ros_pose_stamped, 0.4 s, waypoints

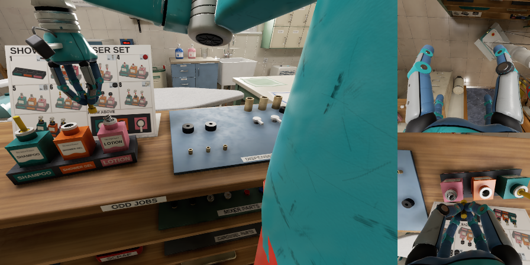R 520 -237 167, 0 0 -100, 100 1 0, 6, tips 0 -10 123, 10 0 124, 0 9 123, -9 0 124. L 436 285 323, 0 0 -100, 0 -100 0, 126, tips 0 73 123, 73 0 123, 0 -73 123, -73 0 123. Base. Head -58 31. Camera 124 -76 285, 45 -73 -52, -85 -53 0
right_pose: {position: {x: 0.5196, y: -0.2366, z: 0.1673}, orientation: {x: 0.704, y: 0.710, z: -0.002, w: 0.001}}
right_gripper: {position: 0.0055}
right_thumb: {thumb_x: 0.0000, thumb_y: -0.0097, thumb_z: 0.1232}
right_index: {index_x: 0.0099, index_y: 0.0000, index_z: 0.1235}
right_middle: {middle_x: 0.0000, middle_y: 0.0092, middle_z: 0.1232}
right_ring: {ring_x: -0.0089, ring_y: 0.0000, ring_z: 0.1236}
left_pose: {position: {x: 0.4362, y: 0.2853, z: 0.3228}, orientation: {x: -1.000, y: 0.000, z: 0.001, w: 0.000}}
left_gripper: {position: 0.1261}
left_thumb: {thumb_x: 0.0000, thumb_y: 0.0727, thumb_z: 0.1231}
left_index: {index_x: 0.0728, index_y: 0.0000, index_z: 0.1231}
left_middle: {middle_x: 0.0000, middle_y: -0.0728, middle_z: 0.1231}
left_ring: {ring_x: -0.0728, ring_y: 0.0000, ring_z: 0.1231}
base: {forward: 0.0000, left: 0.0000, turn_left: 0.000}
head: {pan: -1.013, tilt: 0.541}

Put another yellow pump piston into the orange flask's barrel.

right_pose: {position: {x: 0.5465, y: -0.1892, z: 0.1613}, orientation: {x: 0.704, y: 0.710, z: -0.002, w: 0.000}}
right_gripper: {position: 0.0000}
right_thumb: {thumb_x: 0.0000, thumb_y: -0.0033, thumb_z: 0.1201}
right_index: {index_x: -0.0003, index_y: 0.0000, index_z: 0.1183}
right_middle: {middle_x: 0.0000, middle_y: 0.0002, middle_z: 0.1182}
right_ring: {ring_x: 0.0015, ring_y: 0.0000, ring_z: 0.1177}
left_pose: {position: {x: 0.4355, y: 0.2852, z: 0.3222}, orientation: {x: -1.000, y: 0.000, z: 0.001, w: 0.000}}
base: {forward: 0.0002, left: -0.0002, turn_left: 0.000}
head: {pan: -1.007, tilt: 0.541}
